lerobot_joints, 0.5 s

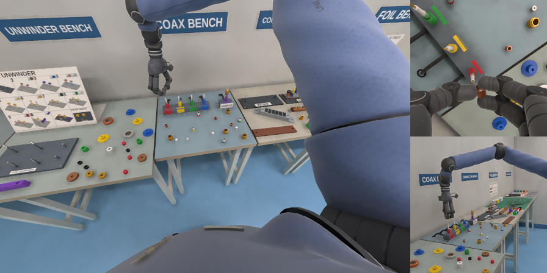R joints 116 6 -117 80 -69 35 22, 831 91 146, -8 5 -100, -78 62 10, 0, tips 0 -13 158, 15 8 160, -15 9 160. Torso joints 556. Base. Camera 133 -15 567, 63 -12 -77, -18 -98 0
{"j1.pos": 116.3, "j2.pos": 6.3, "j3.pos": -117.0, "j4.pos": 79.7, "j5.pos": -69.5, "j6.pos": 35.1, "j7.pos": 21.7, "grip.pos": 0, "thumb_x.pos": 0.0, "thumb_y.pos": -13.5, "thumb_z.pos": 157.5, "index_x.pos": 15.2, "index_y.pos": 7.8, "index_z.pos": 159.5, "middle_x.pos": -15.2, "middle_y.pos": 8.9, "middle_z.pos": 159.6, "t1.pos": 555.8, "forward.pos": 0.0, "left.pos": 0.0, "turn_left.pos": 0.0}

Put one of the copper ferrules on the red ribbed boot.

{"j1.pos": 116.0, "j2.pos": 6.1, "j3.pos": -116.8, "j4.pos": 79.3, "j5.pos": -69.2, "j6.pos": 34.8, "j7.pos": 21.8, "grip.pos": 0, "thumb_x.pos": 0.0, "thumb_y.pos": -9.8, "thumb_z.pos": 155.8, "index_x.pos": 15.2, "index_y.pos": 4.8, "index_z.pos": 158.1, "middle_x.pos": -15.2, "middle_y.pos": 6.1, "middle_z.pos": 158.2, "t1.pos": 555.8, "forward.pos": 0.0, "left.pos": 0.1, "turn_left.pos": 0.0}
